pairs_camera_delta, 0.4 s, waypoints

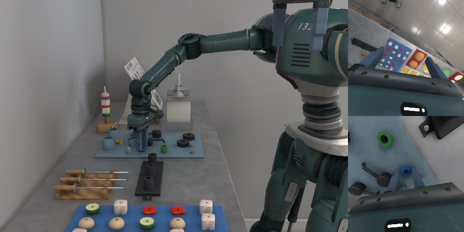R -116 107 1251, 0 96 27, -43 25 -87, 30. L 234 -142 671, 0 96 27, 28 26 -92, 110. Base. Camera 1341, 0 -96 -27

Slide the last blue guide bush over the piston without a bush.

R: position x=+36 y=-123 z=+59 grip=-4 | L: position x=+0 y=+0 z=+0 | base forward=+0 left=+0 turn_left=+0.0
